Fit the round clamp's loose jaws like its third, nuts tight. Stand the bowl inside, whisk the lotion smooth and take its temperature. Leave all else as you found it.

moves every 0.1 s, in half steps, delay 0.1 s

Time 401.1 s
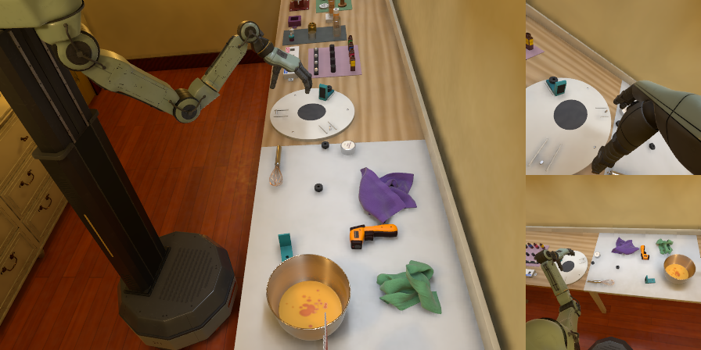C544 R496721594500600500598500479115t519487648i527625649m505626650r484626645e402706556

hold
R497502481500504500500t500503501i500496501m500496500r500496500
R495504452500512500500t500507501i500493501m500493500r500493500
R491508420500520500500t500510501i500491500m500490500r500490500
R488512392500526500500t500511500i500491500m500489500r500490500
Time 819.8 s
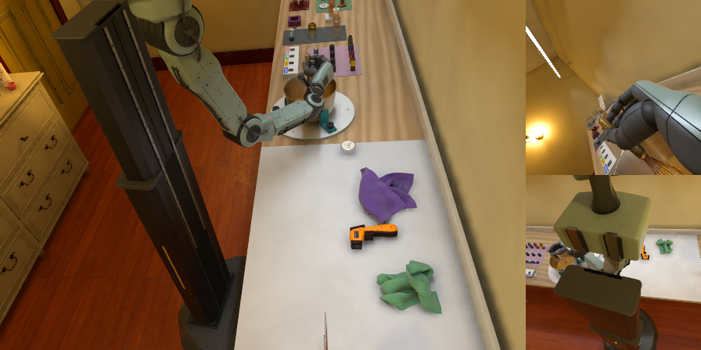C544 R511719625454502589588486546014t519536649i527572648m503566650r484563643e455698500

R494496353514500504500
R560496388508516492500
R593502508493526486500
R580502611484522487500
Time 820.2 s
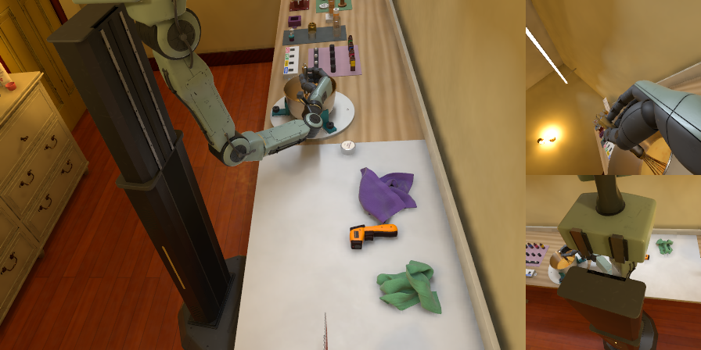C544 R522718610464502593591482536014t519536649i527572648m503566650r484563643e451700492

R498500645487498499500
R424500604496480509500
R412498488505476513500
R430496386513480515500
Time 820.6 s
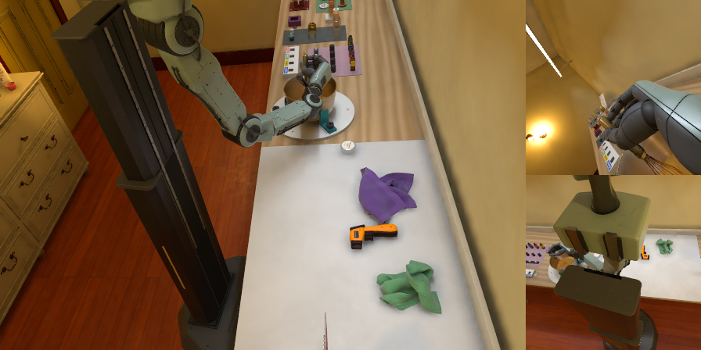C544 R510718624453502588588487546014t519536649i527572648m503566650r484563643e455698500

R495500367512498503500
R574498399505522489500
R594500495495526487500
R565502600487518490500
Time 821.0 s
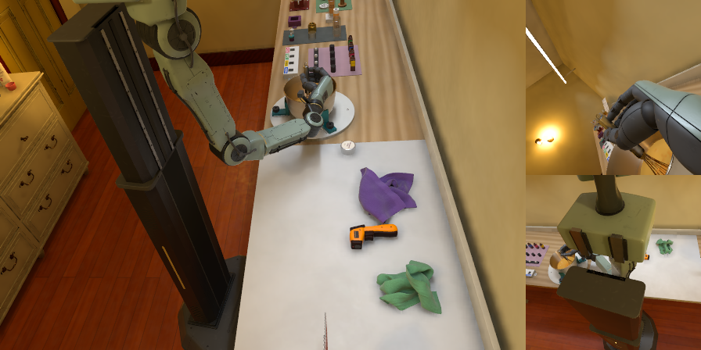C544 R519718606462500592591482538014t519536649i527572648m503566650r484563643e451700492

R518500643487506494500
R442498599495484507500
R396500518504472515500
R428498416511480514500
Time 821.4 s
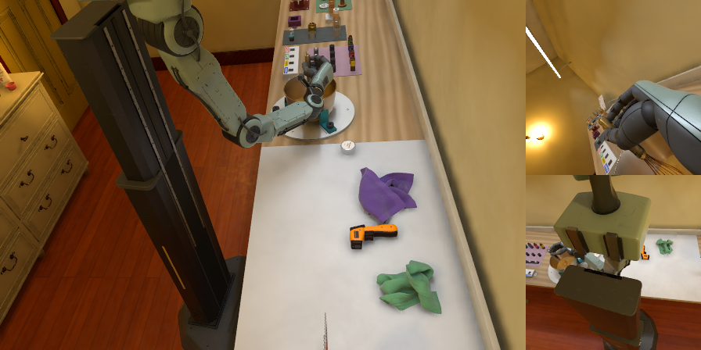C544 R511718625454502589588487546014t519536649i527572648m503566650r484563643e455698501

R479498349515494506500
R546500394507512494500
R602500486494530484500
R578498586488522488500
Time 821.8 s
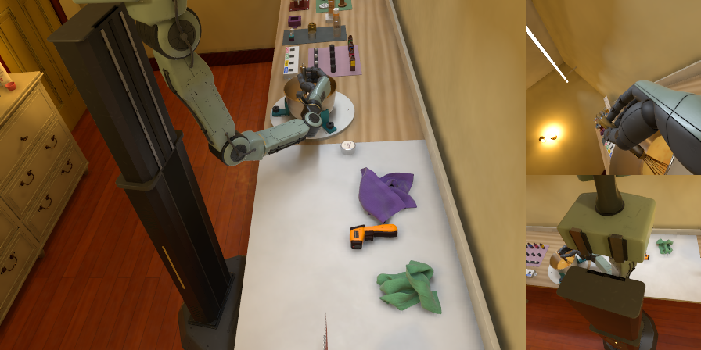C544 R519718606462500592591482538014t519536649i527572648m503566650r484563643e451700492

R509502650486502496500
R478498621489496500500
R484496547
hold
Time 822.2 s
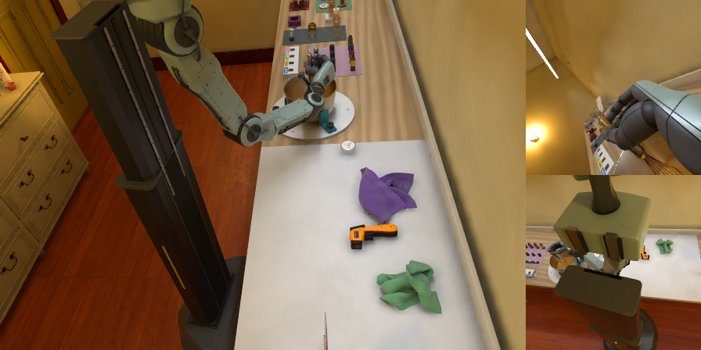C544 R519718628462507592591483539014t519536649i527572648m503566650r484563643e458696504

R501498494500500500500
hold
R502502505
hold
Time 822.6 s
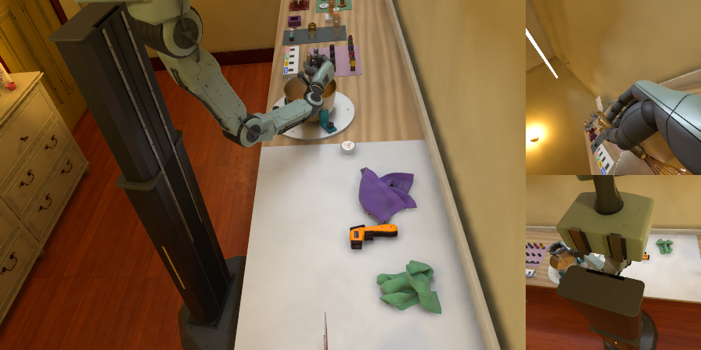C544 R519718628462507592591483539014t519536649i527572648m503566650r484563643e458696504

hold
hold
Rt501527490r500498499
hold
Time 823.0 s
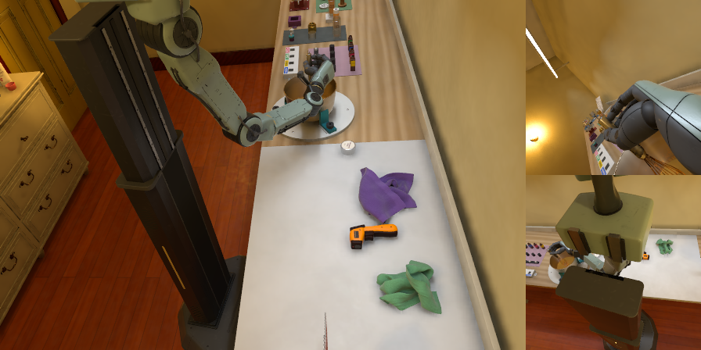C544 R519718627462507592591483539014t519536649i527572648m503566650r484563643e458696504

hold
hold
R434502497504480500500
R387506484509466500500
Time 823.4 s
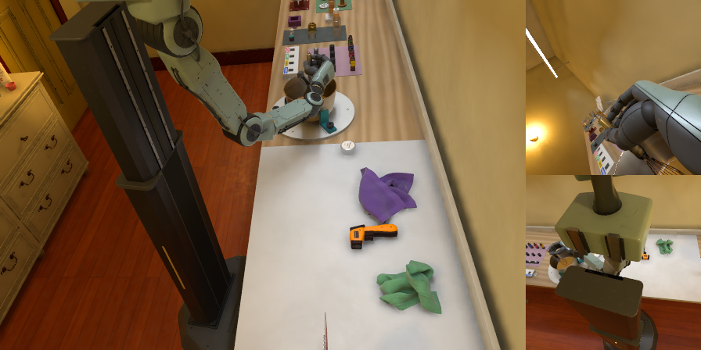C544 R509719627453505588586482547014t519536648i527572648m503566650r484562643e457697503

R456506420515488506500
R558498357521516516500
R602498416511526505500
R605500544489528484500
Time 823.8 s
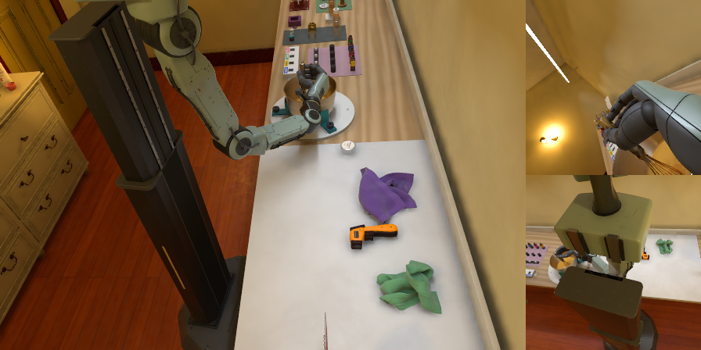C544 R517719609460495592591483539014t519536648i527572648m503566649r484562643e453699494

R545500633477514477500
R437506665475484483500
R386504596487470494500
R409496463508476512500
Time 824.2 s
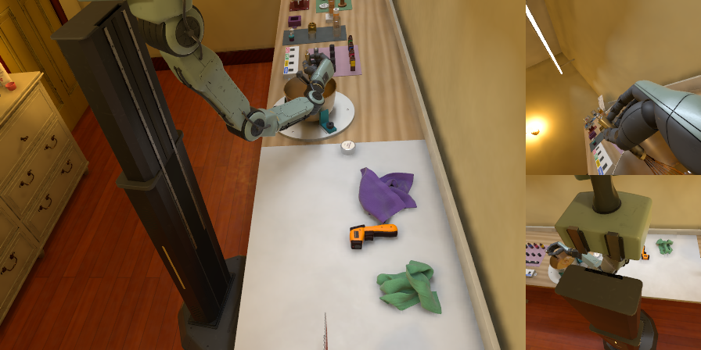C544 R511720636455512588586477547014t519536648i527572648m503566649r484562643e460694509

R450494369520486524500
R533492355520508520500
R614496384516532509500
R610502489500530496500
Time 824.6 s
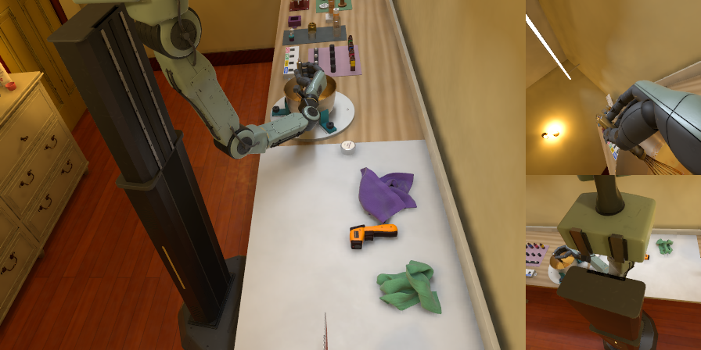C544 R517718609460495592591482539014t519536648i527572648m503566649r484562643e452700494

R557506605482516481500
R501502653475502478500
R420500613482478490500
R371498542496464505500
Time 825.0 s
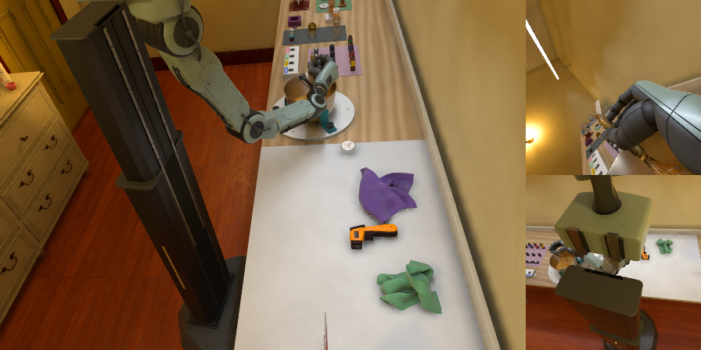C544 R516720633459511591588477542014t519536648i527572648m503566649r484562643e460694508

R420498433511478516500
R492496348523498523500
R557498359521514518500
R617498442506532501500
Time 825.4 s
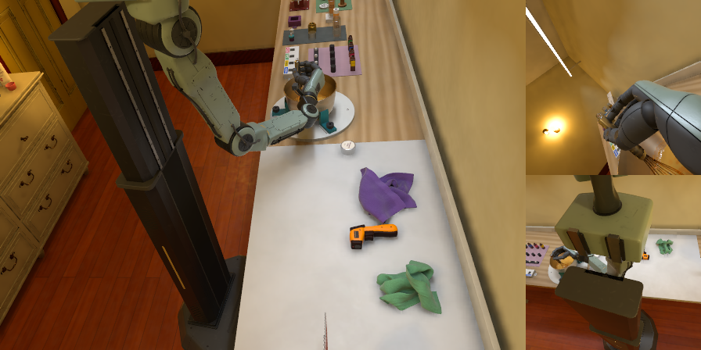C544 R511719611455496589588483544014t519536648i527572648m503566649r484562643e452700494

R604500547490530487500
R523504639476506479500
R448504660476486481500
R393498565492472499500
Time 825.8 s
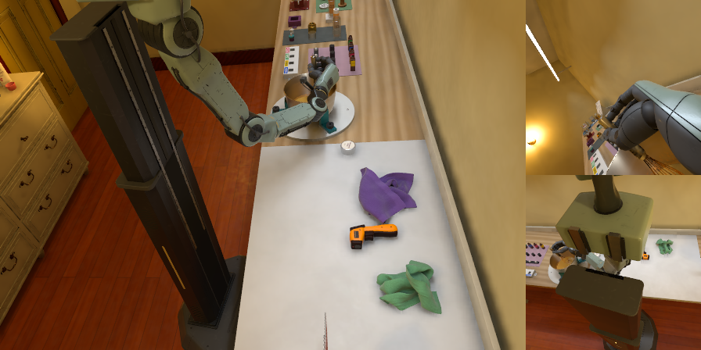C544 R519720633461511591588476541014t519536648i527572648m503566649r484562643e461694509

R387496449510470517500
R471496361520492524500
R565494332524516521500
R603500423509528504500
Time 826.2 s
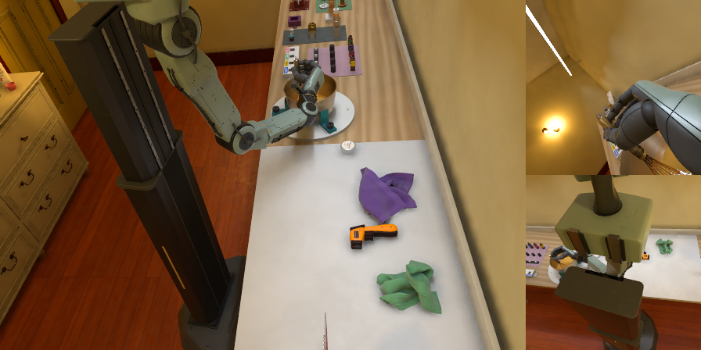C544 R512718610455495589589483543014t519536648i527572648m503566649r484562643e452700494

R606502557487530484500
R535502640477510477500
R429504663475482483500
R389502585488472497500
